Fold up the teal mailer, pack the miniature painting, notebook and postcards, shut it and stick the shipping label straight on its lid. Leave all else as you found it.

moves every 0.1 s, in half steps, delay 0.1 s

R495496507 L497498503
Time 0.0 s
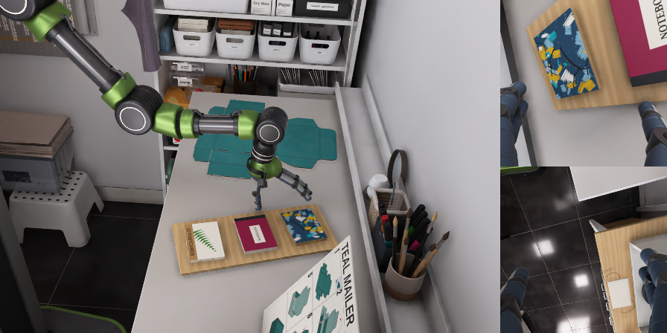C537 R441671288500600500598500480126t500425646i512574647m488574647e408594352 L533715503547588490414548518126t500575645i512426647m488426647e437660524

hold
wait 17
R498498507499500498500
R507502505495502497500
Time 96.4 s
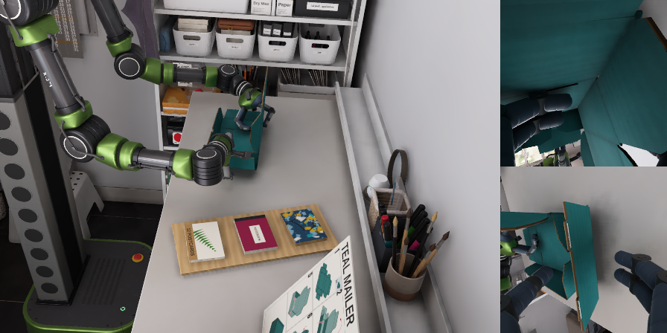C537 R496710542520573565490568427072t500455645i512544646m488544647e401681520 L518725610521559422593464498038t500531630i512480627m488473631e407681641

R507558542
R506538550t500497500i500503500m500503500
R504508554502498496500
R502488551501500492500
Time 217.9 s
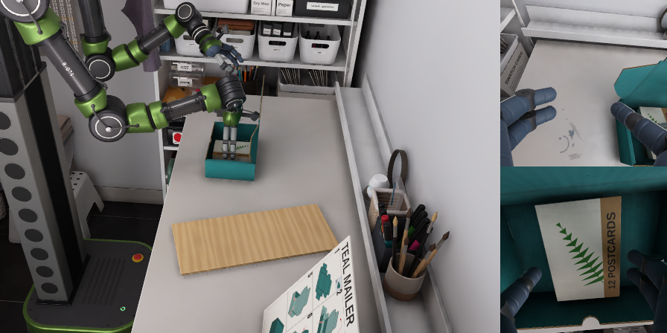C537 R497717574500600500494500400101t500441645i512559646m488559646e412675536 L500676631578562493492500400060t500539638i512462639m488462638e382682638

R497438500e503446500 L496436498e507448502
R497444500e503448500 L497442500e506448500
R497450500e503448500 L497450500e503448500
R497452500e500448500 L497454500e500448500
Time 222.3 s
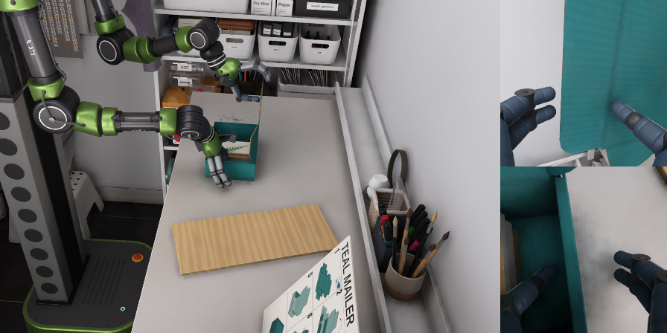C537 R494726544542590487487492401070t500457645i512543646m488544646e384664528 L520672582591538482462593503062t500540639i512461640m488461640e402661628

Rt500488501 L497538505496500446500t500493499
Rt500487501 L480528507495500417500t500498500i500501500m500501500
L470524508495502415500t500504501i500501500m500498500
L473526505496504427500t500506501i500501500m500498500
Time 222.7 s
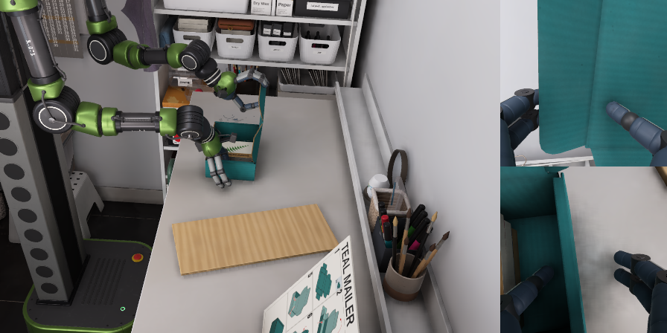C537 R494726544542590487487492401071t500455646i512543646m488544646e384664528 L519677582598508483492600501055t500534638i512460640m488463640e393663632

L481526503496506446500t500507501
L490526503496506456500t500509501i500502499
L491526505498504460500t500509502
Rt500488500 L490526503499504462500t500505498i500501500
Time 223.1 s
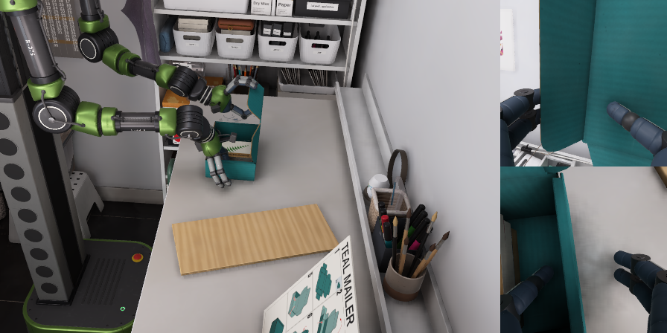C537 R494725544542590487487492401071t500455646i512543646m488544646e384664528 L515679583595475481525597499058t500535637i512460640m488461640e384664636

L494540500499504472500t500493492
L500558497t500492492
L504554499499504493500t500494496
L504534499t500500502i500510499m500508499
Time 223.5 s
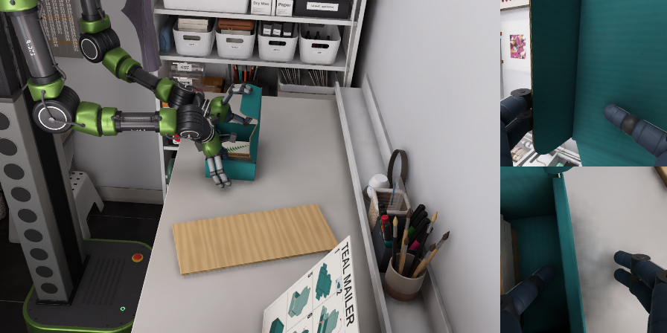C537 R494725544542590487487492401071t500455646i512543646m488544646e384664528 L513686582590461479539592498055t500529630i512456641m488458640e386664635

Lt500494500i500518497m500517497
L503506500t500489497i500522496m500521496
L491496502500500494500t500493499i500515497m500514497
L475484505501502486500t500506505i500502500m500502500
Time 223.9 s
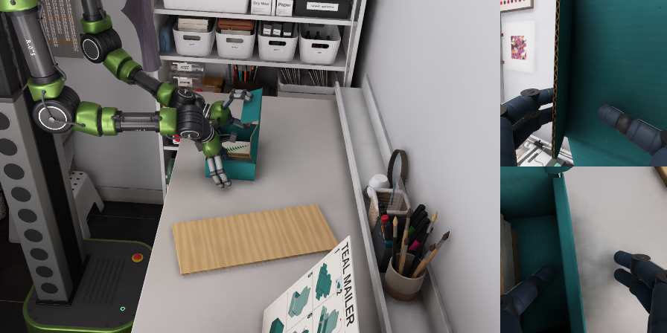C537 R494725544542590487487492401071t500455646i512543646m488544646e384664528 L513688582589460478540592498035t500522630i512469639m488469638e387664635

L468476506501500492500t500518509i500492501m500492502
L470472508500498503500t500517507i500490501m500490502
L473472505499496517500i500492500m500491501
Rt500487499 L474474504500498524500i500495500m500496500
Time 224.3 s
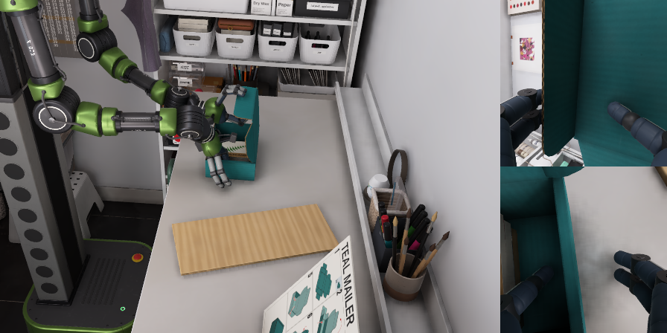C537 R494725544542590487487492401071t500455646i512543646m488544646e384664528 L508684583588458479542591498057t500537638i512462640m488463640e383664637

L476476502501498526500i500497500
L480482501501500523500
Rt500488500 L489488499i500501500
L497496500i500502500
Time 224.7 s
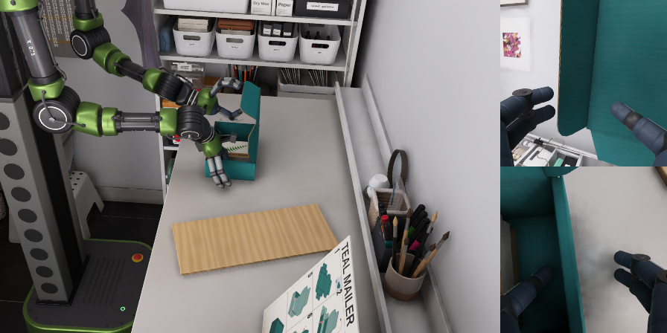C537 R494726544542590487487492401072t500455645i512543646m488544646e384664528 L503680583594471480529596499063t500539638i512459640m488461640e376664641

hold
Rt500488501
Li500501500
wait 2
L504502505
hold
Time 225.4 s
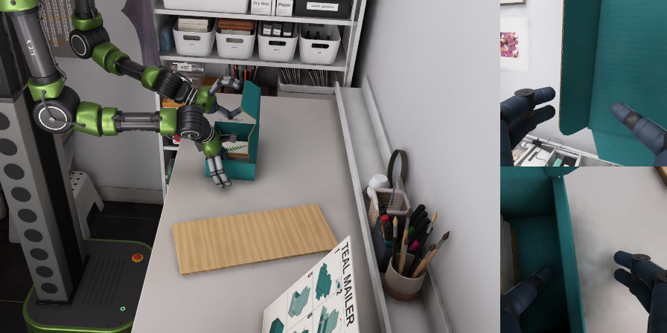C537 R494726544542590487487492401071t500455645i512543646m488544646e384664528 L503679583594472480528596499062t500539638i512461640m488461640e376664642

hold
L504502502
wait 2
R496498501t500502494i500495493m500495493 L501508517478498521500t500500499i500501499m500502499
R496466501t500504493 L499512533458498541500
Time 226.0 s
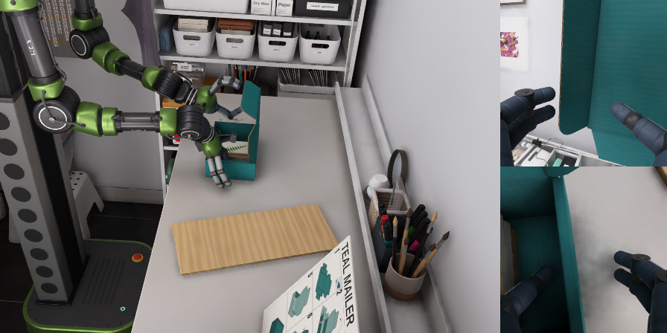C537 R494726544542590487487492401071t500455645i512543646m488544646e384664528 L503679583594472480528596499062t500539638i512461640m488461640e376664642

R498432501491496502500t500504500i500499500m500499500 L495512544441498558500i500501499m500501499
R503406495498486494500t500509499i500497500m500496500 L488510547432500566500
R502402487504472489500t500502499i500500499m500500499 L483510548426500571500
R509402477511450472500i500500498 L482512552419500577500
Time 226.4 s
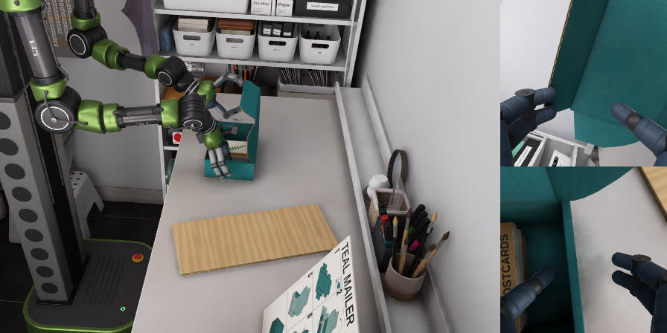C537 R495717544541590486490489401063t500459642i512540643m488539643e383664528 L504683591599496486500596471060t500539637i512462639m488462639e372664643

R517402470518428453500 L487512556414500581500
R521398469522420436500 L494512558410500585500
R522392473524424427500m500501500 L500512558410500585500
R534414479519446439500 L511512553422500575500
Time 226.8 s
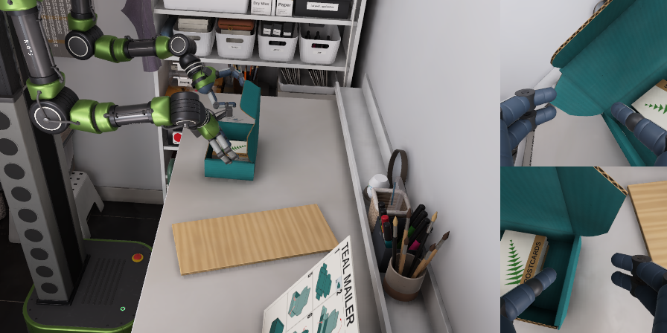C537 R497700540561578512524496403062t500460640i512539641m488539640e382664527 L501686600591535479461560430060t500539637i512462639m488462639e373664640

R551450486510468462500 L525512545438500560500
R567486493504486483500 L549512529462500538500
R577506495 L571512513
R560512496 L585510501
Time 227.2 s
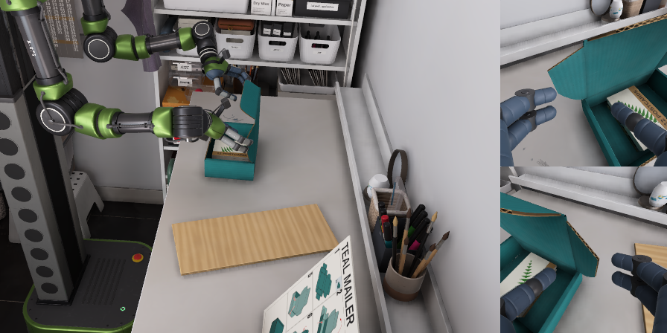C537 R506689537574557535547494412062t500460640i512539641m488539640e390663524 L505689607574555460447510416060t500539637i512462639m488462639e387664638

L588508496
R509502498 L566504494
hold
L507500499500500500500
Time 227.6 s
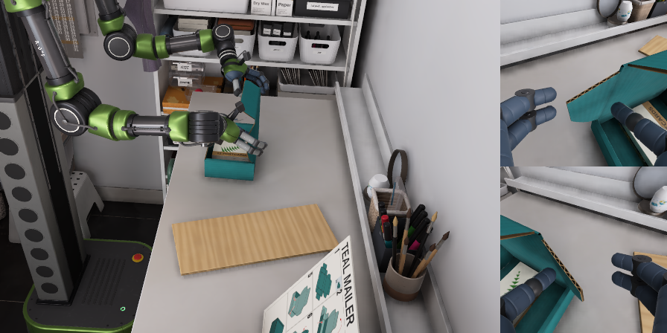C537 R514690537574557536547494412062t500460640i512539641m488539640e397662523 L520691607572556459447506415060t500539637i512462639m488462639e402662639

hold
hold
hold
hold
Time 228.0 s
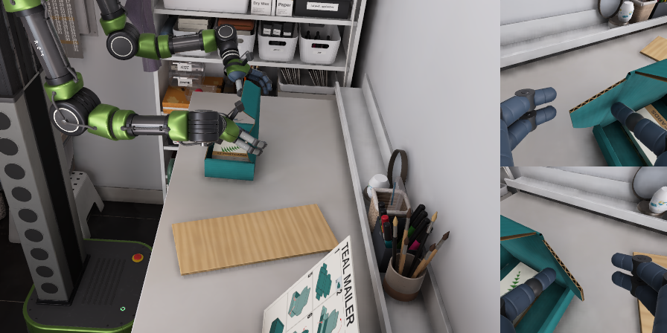C537 R514690537574557536547494412062t500460640i512539641m488539640e397662523 L521691607572556459447506415060t500539637i512462639m488462639e403662639

L497498500
R497500500 L494496500
R497500500 L493496498
hold
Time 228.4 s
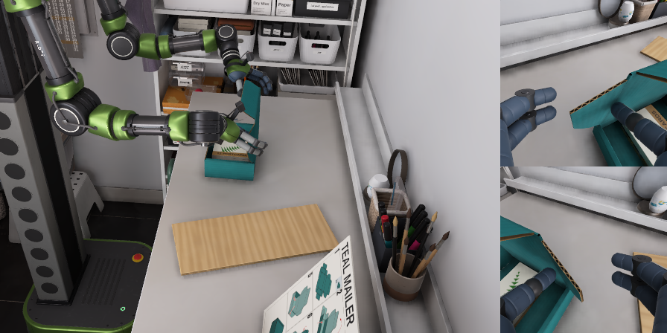C537 R514690537574557536547494412062t500460640i512539641m488539640e397662523 L521691607572556459447506415060t500539637i512462639m488462639e403662639

hold
hold
R501500507t500505493i500495493m500495493 L500502494501502502500t500495493i500505493m500505493
R505502515499502498500 L501502489501504502500
